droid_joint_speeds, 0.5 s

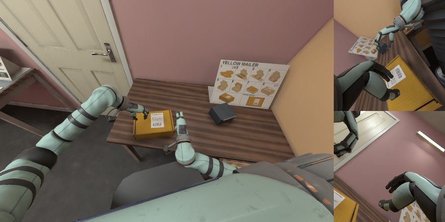R joints -3 28 -53 124 -53 -83 112, 370 -148 965, 81 -11 -58, 55 -20 81, 30, tips 13 18 104, 18 61 105, 3 60 105. L joints 44 32 -42 101 100 -89 -6, 414 36 963, -1 0 -100, -1 100 0, 30, tips 13 -18 104, 18 -60 105, 4 -61 105. Torso joints 334. Base. Head -14 52. Camera 87 -18 1454, 56 -15 -81, -24 -97 1

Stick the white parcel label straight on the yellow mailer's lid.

done
